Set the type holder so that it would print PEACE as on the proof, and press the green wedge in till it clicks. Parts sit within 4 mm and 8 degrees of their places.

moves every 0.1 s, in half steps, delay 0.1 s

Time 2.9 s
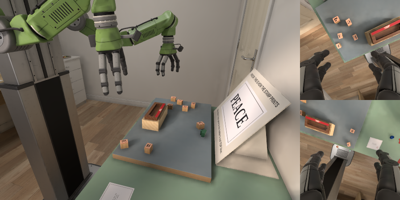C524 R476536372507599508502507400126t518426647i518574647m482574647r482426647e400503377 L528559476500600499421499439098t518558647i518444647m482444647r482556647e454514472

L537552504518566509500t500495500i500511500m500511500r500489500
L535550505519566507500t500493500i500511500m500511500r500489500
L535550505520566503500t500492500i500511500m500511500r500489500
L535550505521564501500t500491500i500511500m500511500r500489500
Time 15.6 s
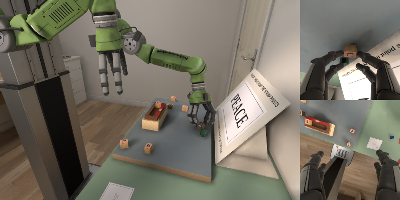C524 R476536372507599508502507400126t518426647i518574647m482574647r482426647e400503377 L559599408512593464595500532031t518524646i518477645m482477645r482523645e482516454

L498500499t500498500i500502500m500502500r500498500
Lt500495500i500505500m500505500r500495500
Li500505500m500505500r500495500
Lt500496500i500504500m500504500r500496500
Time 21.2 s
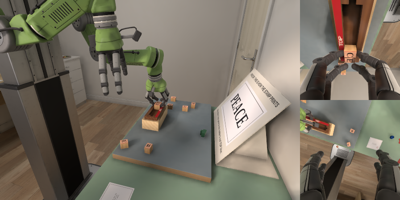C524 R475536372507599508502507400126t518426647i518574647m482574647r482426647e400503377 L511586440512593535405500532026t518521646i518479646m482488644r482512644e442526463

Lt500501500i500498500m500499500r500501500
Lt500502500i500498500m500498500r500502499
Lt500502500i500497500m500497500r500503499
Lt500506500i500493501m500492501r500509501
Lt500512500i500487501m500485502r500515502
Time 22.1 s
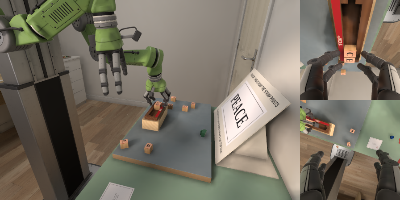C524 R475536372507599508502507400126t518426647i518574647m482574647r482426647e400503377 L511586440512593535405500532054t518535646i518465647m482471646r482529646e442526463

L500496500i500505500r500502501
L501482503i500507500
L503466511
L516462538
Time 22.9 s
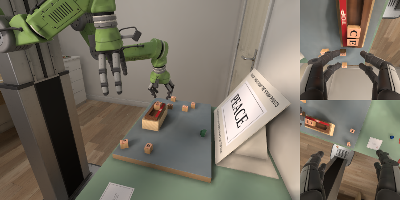C524 R475536372507599508502507400126t518426647i518574647m482574647r482426647e400503377 L518579452511593535405500532049t518533646i518468647m482468646r482532647e442525465

L557514613498502499500
L557514613
L555516609501502498500
L549526599501502498500
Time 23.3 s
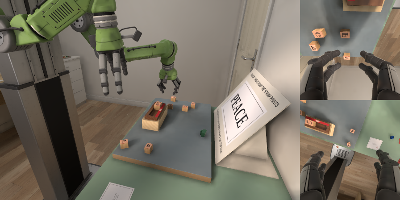C524 R476536372507599508502507400126t518426647i518574647m482574647r482426647e400503377 L531583477511594533406499533049t518533646i518468647m482468646r482532647e449526468

L541538582
L525542551501502498500
L511536521
L501522503
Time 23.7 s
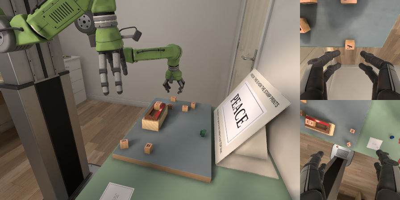C524 R476536372507599508502507400126t518426647i518574647m482574647r482426647e400503377 L539589491511594533406499534049t518533646i518468647m482468646r482532647e455526470

hold
hold
hold
L499512502t500498500i500503500m500502500r500497500
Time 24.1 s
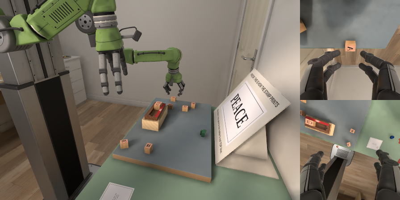C524 R475536372507599508502507400126t518426647i518574647m482574647r482426647e400503377 L539592491512594533406500534049t518533646i518468647m482468646r482532647e455527470

L501524503t500496500i500506500m500505500r500495500
L498530503t500495500r500495500
L497526501t500496500m500504500r500496500
L498516499t500494498i500510497m500509498r500490497
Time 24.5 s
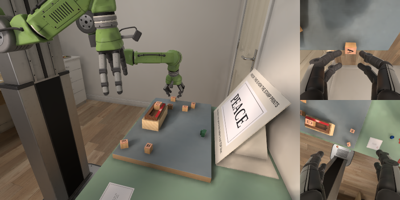C524 R476536372507599508502507400126t518426647i518574647m482574647r482426647e400503377 L539596492512594533406499534040t518529646i518473647m482472646r482528647e455527471

L498504499t500499500i500501500m500501500r500499500
Lt500500501
Li500496501
Lt500499500i500502500m500502500r500498500
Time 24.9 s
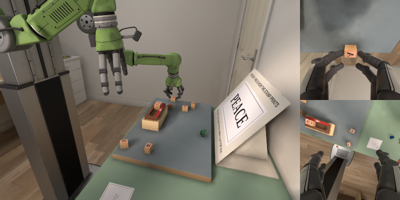C524 R475536372507599508502507400126t518426647i518574647m482574647r482426647e400503377 L539599492512594533406500534034t518526646i518476646m482476646r482524646e455527470

Lt500495500i500505500m500504500r500495500
hold
Lt500495500m500504500r500496500
Lt500493498i500511497m500509498r500490497
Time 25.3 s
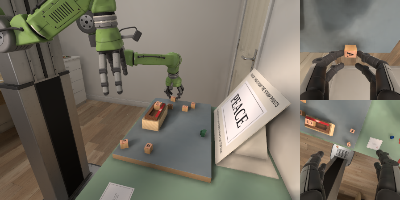C524 R475536372507599508502507400126t518426647i518574647m482574647r482426647e400503377 L539599492512594533406500534028t518523647i518478647m482478646r482522647e455527471

Lt500485494i500523490m500521492r500478491
L497496501t500481491i500530486m500525488r500474487
L498482499498502499500t500485494i500524490m500514494r500487494
L497466498498506499500t500485495i500521492m500505499r500495499
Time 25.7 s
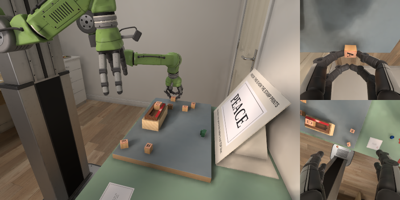C524 R475536372507599508502507400126t518426647i518574647m482574647r482426647e400503377 L539598492512594533406500534024t518520646i518480646m482493641r482505640e455527471

L493454489500524500500t500488496i500518494m500502500r500498500e473506498
L484450476500542500500t500489497i500516495m500501501r500500501e457510497
L475452464500558500500t500491497i500513496m500498501r500502501e443508497
L472460454500566500500t500493498i500511497m500496501r500504502e440504498
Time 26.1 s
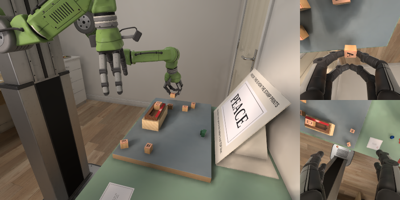C524 R476536372507599508502507400126t518426647i518574647m482574647r482426647e400503377 L538589488519594529415501553025t518521646i518480646m482492643r482506642e447529470

L471474449502568501500t500494499i500508498m500494502r500506502e440504498
L472480450500568500500t500496499i500507498m500494502r500507502e446504500
L472484450500568500500t500496499i500506499m500495502r500506502e450504502
L473486453500568500500t500497499i500505499m500496501
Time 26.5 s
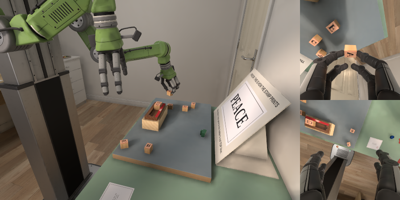C524 R475536372507599508502507400126t518426647i518574647m482574647r482426647e400503377 L533584479529594520444500583026t518521647i518480647m482487644r482512644e438529470

L473488453500570500500
L475488454499570502500
L475488454499570502500t500495499i500507498m500501500
L475486456498568499500t500494498i500508497m500502499r500498499
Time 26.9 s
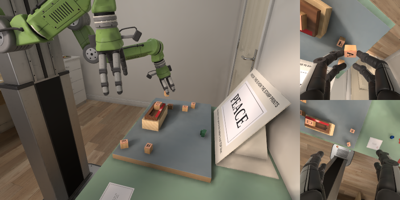C524 R475536372507599508502507400126t518426647i518574647m482574647r482426647e400503377 L528581469535594504490500599027t518522647i518479647m482483645r482515645e429529470

L475486456498568499500m500503499
L477486457500570500500i500508498m500501500
L478488456499570502500
L478488456499570502500i500509498m500501500r500499500
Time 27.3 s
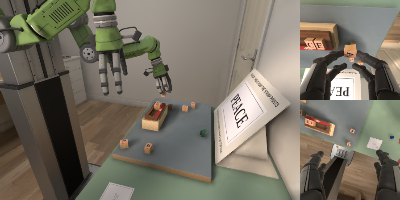C524 R475536372507599508502507400126t518426647i518574647m482574647r482426647e400503377 L523579459533594487538500593026t518521647i518479647m482486645r482514645e426529471

L477486453499570502500
L477486453500570500500i500508498
L477486453500568500500t500495499m500499500r500501501
L476488452499568502500t500496499i500507498
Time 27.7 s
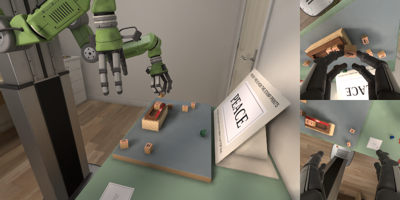C524 R475536372507599508502507400126t518426647i518574647m482574647r482426647e400503377 L518576450522594473577500564026t518521647i518479647m482486645r482513644e428529471

L475486449499568502500i500506498m500498501r500502501
L476484448499568502500t500496499i500505499m500498501r500502501
L475488445500570500500t500497499m500497501r500503500
L474494444499568502500i500504499
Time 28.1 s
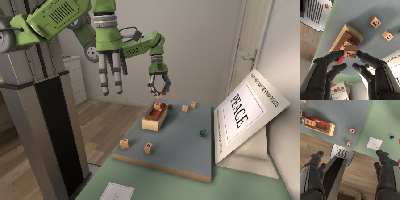C524 R475536372507599508502507400126t518426647i518574647m482574647r482426647e400503377 L513573439507594466598500521026t518522647i518479647m482484646r482515646e433528470

L474506446499562502500t500498499m500498500r500502500
L478518456499554502500t500497499i500506498m500500499r500500501
L485526472500536500500t500494498i500509497m500504499r500496499
L493526489500520500500t500491497i500512496m500508498r500492497
